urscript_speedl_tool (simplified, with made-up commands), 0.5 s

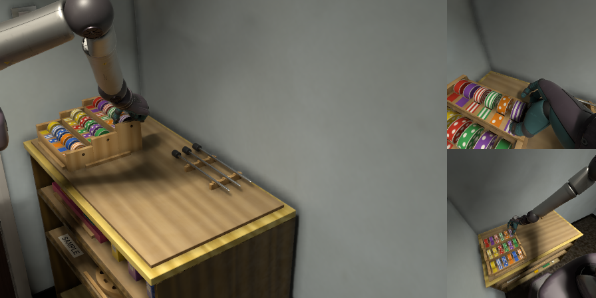R -298 665 1484, -37 83 41, 74 0 67, 42, tips 15 7 124, 15 85 125, 7 43 70, -10 41 61, -22 40 56. Base. Camera 784, 0 46 89, 100 0 0

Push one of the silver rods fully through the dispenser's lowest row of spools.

speedl(in_tool([0.024, -0.004, -0.104, 0.00, 0.00, 0.00]), a=5)
rq_move(143)
set_thumb([0.000, 0.004, 0.000])
set_index([0.000, 0.000, 0.000])
set_middle([0.000, 0.000, 0.005])
set_ring([0.000, 0.000, 0.006])
set_little([0.000, 0.000, 0.004])
set_base([0.000, 0.000, 0.000])
